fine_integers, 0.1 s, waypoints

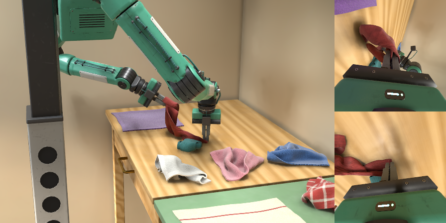R 499 1 156, 4 11 -99, 94 -34 0, 2. L 380 120 270, 80 -29 -52, 52 -8 85, 4. Base. Camera -136 -1748 846, 25 92 -30, 97 -26 0
49854,81,15604,-25135,-17624,-1451,179,38002,11951,27028,17287,13478,6576,368,0,0,0

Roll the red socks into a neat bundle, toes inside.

49836,41,15513,-25037,-17669,-1429,289,37990,12034,27014,17373,13391,6499,110,4,-7,2
